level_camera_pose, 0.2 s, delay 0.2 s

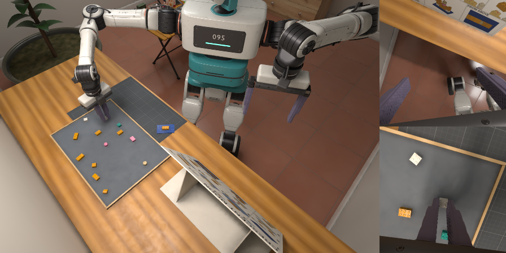R -390 837 684, 0 100 0, 62 0 79, 15. L 246 567 478, 0 100 0, -97 0 24, 128. Base. Camera 1665, 0 80 60, 100 0 0
R402709421500600500562500579015 L561642370500600500403500524128 B500500500

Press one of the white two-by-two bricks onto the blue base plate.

R419704418500600500548500588000
